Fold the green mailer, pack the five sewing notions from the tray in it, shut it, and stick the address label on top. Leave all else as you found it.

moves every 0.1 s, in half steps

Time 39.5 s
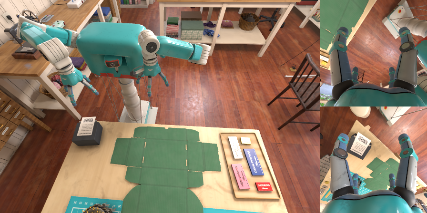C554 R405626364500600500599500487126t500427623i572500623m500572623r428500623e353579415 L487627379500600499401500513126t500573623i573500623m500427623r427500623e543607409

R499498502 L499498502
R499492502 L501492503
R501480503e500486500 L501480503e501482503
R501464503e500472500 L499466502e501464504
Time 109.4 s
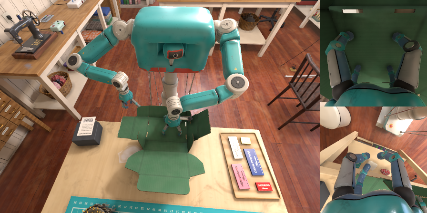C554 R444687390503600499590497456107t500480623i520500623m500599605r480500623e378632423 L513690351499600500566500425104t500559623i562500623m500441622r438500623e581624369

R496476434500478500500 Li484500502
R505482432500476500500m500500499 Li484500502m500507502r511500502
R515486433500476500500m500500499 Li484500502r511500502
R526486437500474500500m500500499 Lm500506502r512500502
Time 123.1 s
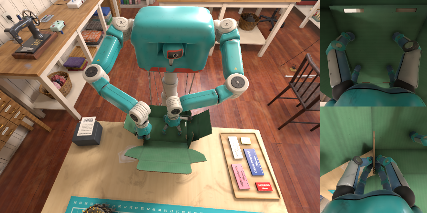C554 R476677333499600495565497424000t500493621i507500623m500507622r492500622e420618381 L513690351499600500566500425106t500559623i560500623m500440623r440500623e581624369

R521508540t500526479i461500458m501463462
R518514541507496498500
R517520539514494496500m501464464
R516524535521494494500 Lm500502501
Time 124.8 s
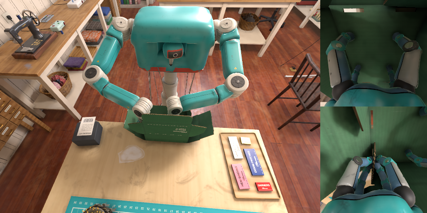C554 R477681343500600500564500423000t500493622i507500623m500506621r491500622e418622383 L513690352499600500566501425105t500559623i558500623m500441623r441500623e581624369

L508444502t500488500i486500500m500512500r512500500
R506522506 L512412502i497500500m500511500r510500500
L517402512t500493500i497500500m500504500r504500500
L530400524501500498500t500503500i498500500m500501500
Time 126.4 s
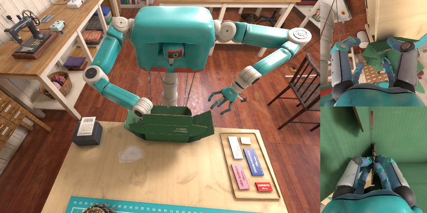C554 R478681343500600500565500424000t500493622i507500623m500506621r491500622e418622383 L573662367445581478554514417079t500547624i546500623m500454623r454500623e656600418

L557560491494508534500
L535564490495508528500
L506564494496506518500e499568508
L482552498499504510500e495566496
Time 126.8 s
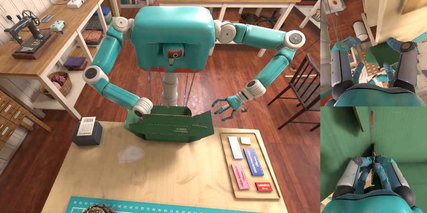C554 R478681343500600500565500424000t500493622i507500623m500506621r491500622e418622383 L577675366431569479547521414079t500547624i546500623m500454623r454500623e658606426

L470538501
L464512501499500496500
L460486502499498489500
L460466502500496487500
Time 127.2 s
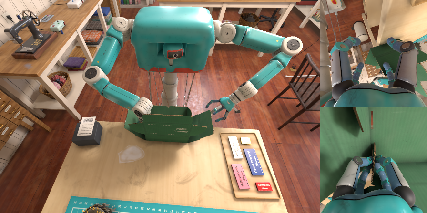C554 R478681343500600500565500424000t500493622i507500623m500506621r491500622e418622383 L570676367434572478548518414079t500547624i546500623m500454623r454500623e656611421

L460462502500496485500
L458466501501494484500
L456468501499494483500
L454472500499494483500
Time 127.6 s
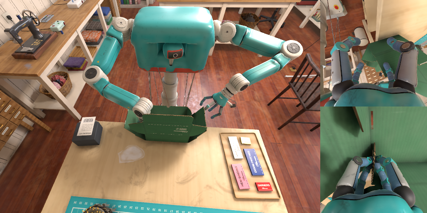C554 R478681343500600500565500424000t500493622i507500623m500506621r491500622e418622383 L561669367444579475554511416079t500547624i546500623m500454623r454500623e654612414

L450480499499494483500
L448482498499494483500
L450482499499494483500e448530433
L463486499500496485500e459516445
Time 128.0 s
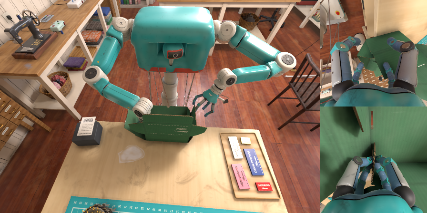C554 R478681343500600500565500424000t500493622i507500623m500506621r491500622e418622383 L551666367454584472558505419079t500547624i546500623m500454623r454500623e645620401

L484494499r499500500
hold
hold
L497498501500500500500t500501500i502500500m500499500r497500500
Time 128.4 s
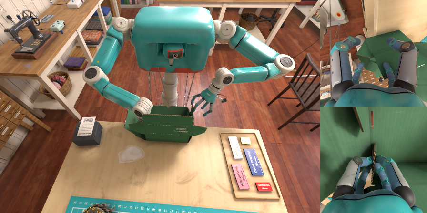C554 R478681343500600500565500424000t500493622i507500623m500506621r491500622e418622383 L549666367457586472559503419079t500547624i546500623m500454623r454500623e642621398

L487498507499496496500t500509500i510500500m500491500r488500500
L479500514497492491500t500517500i518500500m500482500r477500499
L481506519491490482500t500524500i525500500m500475500r466500496
L481512519484492478500t500518499r467500493e442570477
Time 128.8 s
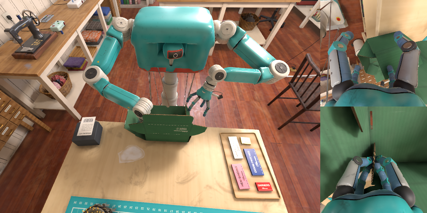C554 R478681343500600500565500424000t500493622i507500623m500506621r491500622e418622383 L546667370467588465564493423120t500567624i567500624m500433624r430500624e636625393

L472508514480500483500r475500491e423650524
L483506507485498489500e401706586
L495506503486494491500r496500497e384694621
L501508503488490490500r501500501e378646621
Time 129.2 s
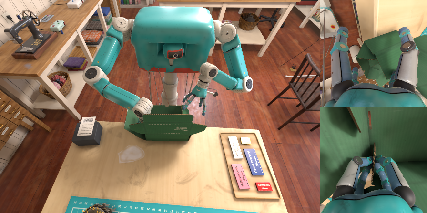C554 R478681343500600500565500424000t500493622i507500623m500506621r491500622e418622383 L544669372475585454566480427126t500573623i573500623m500427623r413500616e617661407

L496514505488490486500r505500503e445550541
L490520505484492484500r507500504e529448436
L497520497484492484500r510500505e558396384
L505514483491492489500r512500505e531412409
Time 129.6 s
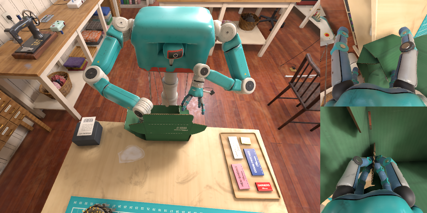C554 R478681343500600500565500424000t500493622i507500623m500506621r491500622e418622383 L543672371487581443568466435126t500573623i573500623m500427623r418500619e616657401

L501504471499494491500r512500505e504444440
L498498468502496492500r511500504e494458454
L496494465504498495500r509500503e496458461
L494494465m500501500e496458465
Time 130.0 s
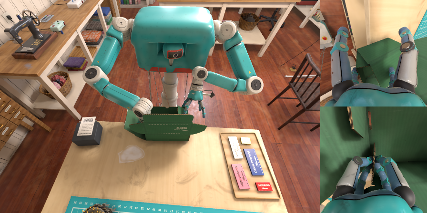C554 R478681343500600500565500424000t500493622i507500623m500506621r491500622e418622383 L542671365491582443568464437126t500573623i573500623m500426623r429500623e616646390

L495494469503500497500e497464470
Lr502500501e495480482
L498498493m500502501r500500501
Lm500503501
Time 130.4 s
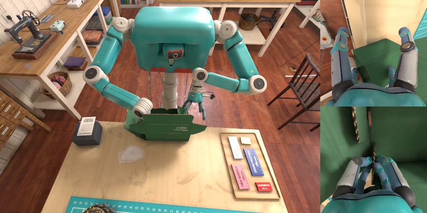C554 R478681343500600500565500424000t500493622i507500623m500506621r491500622e418622383 L542671362492582444568463436126t500573623i573500623m500426622r431500624e616641386

Lr498500500
Lt500494500i494500500m500502501r504500499
L496502499t500487501i488500500r509500499e493496496
L493502502t500488500m500501501r509500499e491488489
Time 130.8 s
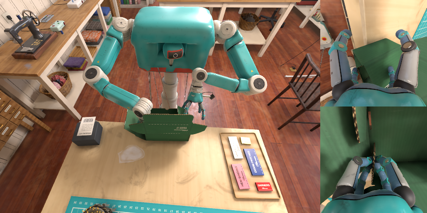C554 R478681343500600500565500424000t500493622i507500623m500506621r491500622e418622383 L541671362492582444568463437124t500564624i564500624m500426623r434500623e616641386

L492502506t500490500i491500499r511500500e489488488
L492502506503500499500t500494499i490500499r512500500e489490488
L492502506t500495499i490500499m500501500r513500500e489490488
L491504508t500496500i490500500r513500501e489490488
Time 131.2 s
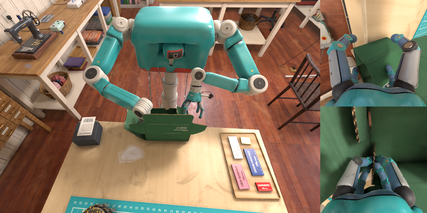C554 R478681343500600500565500424000t500493622i507500623m500506621r491500622e418622383 L540671363492582444569464437114t500555623i553500623m500427623r443500623e614638383

L491504508t500496500i495500500r507500501e489490488
L491504508t500496500i496500500r506500500e490492491
L491504508t500495500r506500500
L491504510t500496500
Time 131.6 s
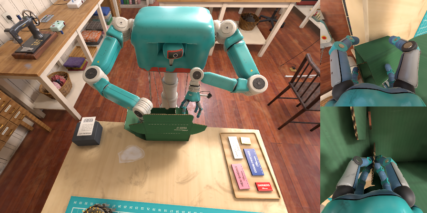C554 R478681343500600500565500424000t500493622i507500623m500506621r491500622e418622383 L538672364492582444569464437109t500550623i548500623m500428623r448500623e613636381

L491504510t500501501i491500500m500510503r509500501
Lt500489500i474500496m500530505r527500497
L496502505t500475496i458500486m500551500r544500488
Lt500467491i456500478m500558490r551500479
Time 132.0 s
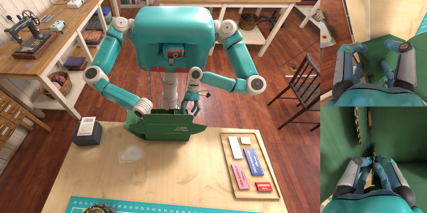C554 R478681343500600500565500424000t500493622i507500623m500506621r491500622e418622383 L537672366492582444569464437062t500533622i519500617m500458628r473500619e611637381

L500502500t500479494i474500487m500541491r533500486
Lt500510503i526500510m500497496r478500508
Lt500526506i539500514m500471499r452500514
Lt500526505i541500512m500466500r443500511
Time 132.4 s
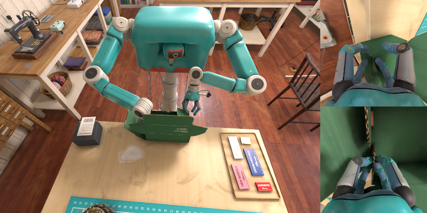C554 R478681343500600500565500424000t500493622i507500623m500506621r491500622e418622383 L538672366492582444568464437061t500538623i531500621m500464623r477500618e611637381

Lm500480500r441500504
Lm500493500r456500495
Lr474500494
Lr490500497
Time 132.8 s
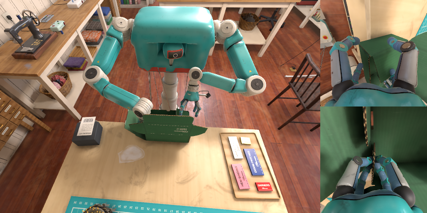C554 R478681343500600500565500424000t500493622i507500623m500506621r491500622e418622383 L537672366492583444568464436083t500548623i548500623m500451623r424500618e611637381

Lr502500501
Lr511500503
Lr516500504
Lr520500505
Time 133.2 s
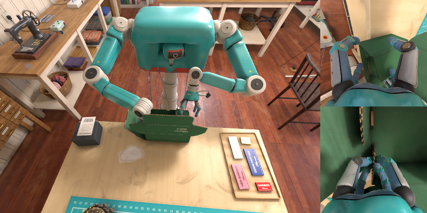C554 R478681343500600500565500424000t500493622i507500623m500506621r491500622e418622383 L537672366492583444568464436083t500548623i548500623m500452623r431500620e611637381

Lr521500504
Lr521500503
Lr519500501
Lr516500500
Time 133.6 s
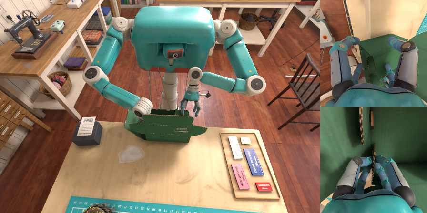C554 R478681343500600500565500424000t500493622i507500623m500506621r491500622e418622383 L537672366492583444568464436083t500548623i548500623m500452623r449500623e611637381

Lr513500500
Lr511500500
hold
hold
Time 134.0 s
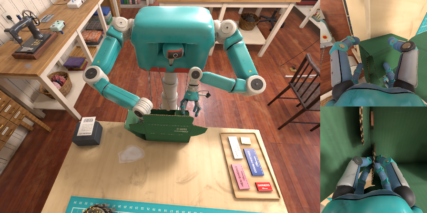C554 R478681343500600500565500424000t500493622i507500623m500506621r491500622e418622383 L537672366492583444568464436083t500548623i548500623m500452623r455500623e611637381

L497504495514500496500
L495508490527500496500r506500500
L493508487533498496500r504500500
L493510487533498496500r501500500
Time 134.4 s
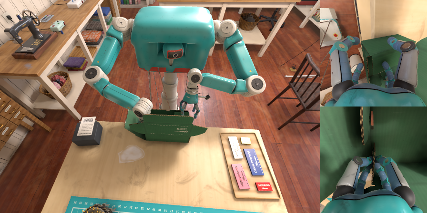C554 R478681343500600500565500424000t500493622i507500623m500506621r491500622e418622383 L535674365493591460568474431083t500548623i548500623m500452623r459500622e610636380

L492510487533498496500r499500501
L492510487533500494500r497500501
L491510489533500494500r495500501
L490510491533498494500r495500501
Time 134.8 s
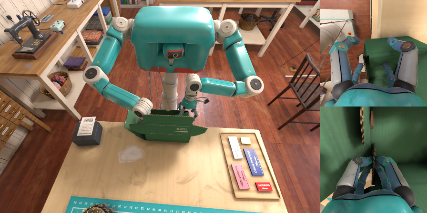C554 R478681343500600501565500424000t500493622i507500623m500506621r491500622e418622383 L534676363496598482567489427083t500548623i548500623m500452623r456500623e606635378

L488512492533498494500r496500501
L488512492533500494500r497500501e471492487
L492504493533500494500e478480483
L498494493533498496500r499500500e485472483
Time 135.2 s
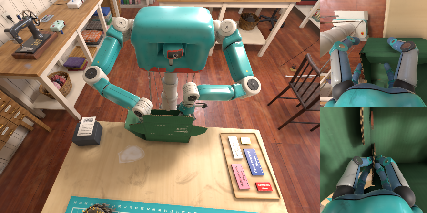C554 R478681343500600501565500424000t500493622i507500623m500506621r491500622e418622383 L531678363500600504567503426083t500548623i548500623m500452623r451500624e601633376

L502490494534498498500
L502488494534500498500e485478487
L502488494534500498500r502500500e485470483
L501488496534500498500e482470484
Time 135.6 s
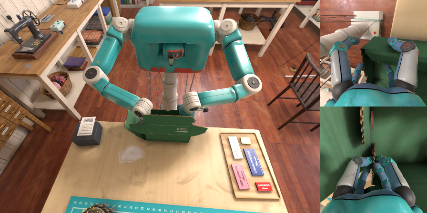C554 R478681343500600501565500424000t500493622i507500623m500506621r491500622e418622383 L531675363501595532567523430083t500548623i548500623m500451623r449500623e598628372

L501490496534500498500r504500500e480474485
L501490496530500497500e477476486
L501492496520498498500r504500500e485486493
Lr504500500
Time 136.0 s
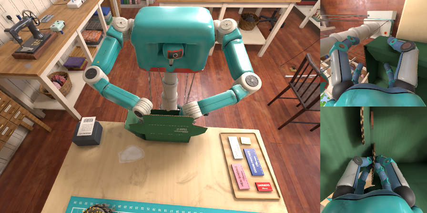C554 R478681343500600501565500424000t500493622i507500623m500506621r491500622e418622383 L531673362501587549568535435083t500548623i548500623m500452623r451500623e594623370

Lr504500500
hold
Li499500500m500501501
L502500501501492498500t500496500i495500500m500506501r506500500
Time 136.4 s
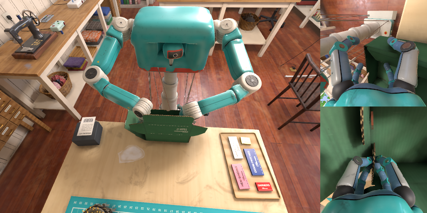C554 R478681343500600501565500424000t500493622i507500623m500506621r491500622e418622383 L531673363501587548568535436082t500548623i548500623m500452623r452500623e594623370

L502500501503476499500r505500500
L502500501504466499500t500496500i495500500m500505500r505500500
L504500501504464499500t500500499i499500500m500500499r501500500
L504500501504464501500t500490498i486500497m500514497r515500498
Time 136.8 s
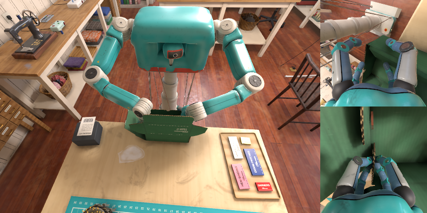C554 R478681343500600501565500424000t500493622i507500623m500506621r491500622e418622383 L531674363491586550580536452074t500544623i543500623m500457623r454500623e598625371

L503500503502462501500t500480495i471500492m500528492r530500493
L503498505499462497500t500472492i462500486m500538486r540500486
L502500507499462497500t500506501i510500502m500491502r494500501
L498498508496464499500t500513503r478500505
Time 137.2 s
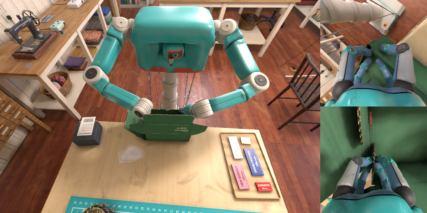C554 R478681343500600501565500424000t500493622i507500623m500506621r491500622e418622383 L531674364478587545590536475031t500529620i515500616m500485616r484500615e606626374

L498500508495466496500t500518503r466500508
L501502503487474489500t500508502m500487502r471500504
L500504500478486485500t500501500r479500501
L498504499473494479500t500497499r485500499
